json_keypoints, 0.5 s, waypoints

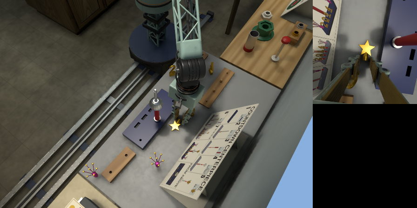R 729 -733 28, 0 -11 -99, -100 -3 0, 34. Base. Camera 980 -1179 1077, -32 36 -87, 79 61 -4
{"arm": {"points": [729.2, -720.4, 147.5, 756.6, -732.2, 28.1, 702.3, -734.1, 28.2]}, "base": [0.0, 0.0, 0.000]}

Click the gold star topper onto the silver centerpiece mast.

{"arm": {"points": [729.1, -720.4, 147.8, 739.6, -732.9, 28.4, 719.2, -733.6, 28.5]}}
